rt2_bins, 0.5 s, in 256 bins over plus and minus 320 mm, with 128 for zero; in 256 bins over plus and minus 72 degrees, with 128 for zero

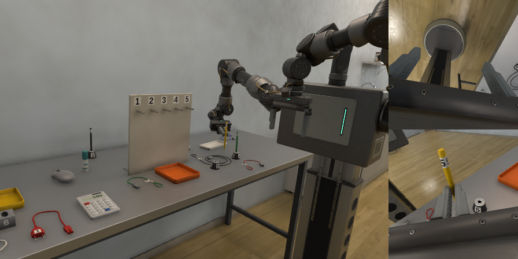R 113 -482 162, 51 83 -24, 85 -52 0, 8. L 313 -40 304, 0 0 -100, 0 -100 0, 110. Base. Camera 1206 424 503, -67 -70 -23, -73 68 7

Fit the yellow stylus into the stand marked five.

0 156 134 121 128 128 128 255 128 128 128 128 128 128 0 128 128 128
